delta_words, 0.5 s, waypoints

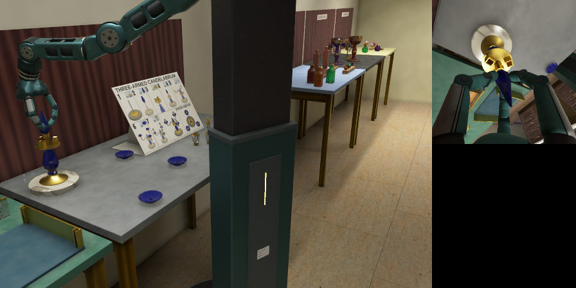R -577 360 1189, 23 97 -12, 86 -25 -44, 23, tips 0 -21 151, 16 9 152, -17 10 152. Base. Camera 587, -1 35 94, 100 2 0

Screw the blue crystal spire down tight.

R up 1 away 1 cw 46 tipleft 1 open 1t500532480i461478466m538478467 B500500500
